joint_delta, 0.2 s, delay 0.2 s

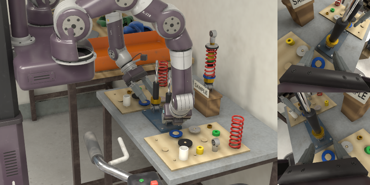R joints 13 62 47 65 91 45 7, 447 -115 58, 24 68 -70, 94 -33 0, 62. L joints 11 53 67 54 104 44 7, 447 108 58, 36 -62 -69, -87 -49 -1, 62. Torso joints 797. Base. Camera -260 -1369 840, 37 82 -43, 91 -40 1

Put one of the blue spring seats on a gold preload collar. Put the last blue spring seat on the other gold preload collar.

R543526482487451502509500 L541506517492525499477500 B500500500
